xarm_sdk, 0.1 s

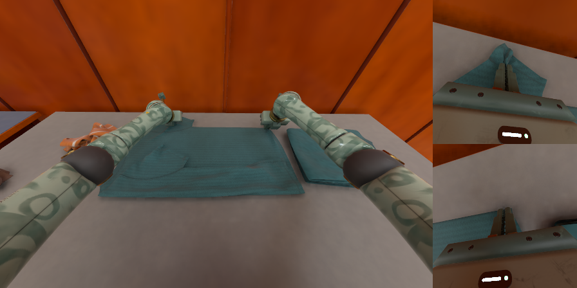R 778 -247 778, 49 0 -87, -1 -100 -1, 4. L 845 215 778, 75 -1 -66, -1 -100 1, 3. Base. Head 0 45. Camera 219 0 1218, 71 0 -71, 0 -100 0
right.set_servo_cartesian([778.5, -247.1, 777.7, -179.6, -29.6, -0.9])
right.set_gripper_position(31)
left.set_servo_cartesian([845.1, 214.7, 777.5, 179.4, -48.5, -0.2])
left.set_gripper_position(24)
base.move(0.0, 0.0, 0.0)
head.move(0.1, 45.1)

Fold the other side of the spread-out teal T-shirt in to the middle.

right.set_servo_cartesian([778.8, -245.1, 774.9, -179.5, -29.4, -0.9])
right.set_gripper_position(40)
left.set_servo_cartesian([844.3, 215.5, 774.7, 179.6, -48.1, -0.3])
left.set_gripper_position(5)
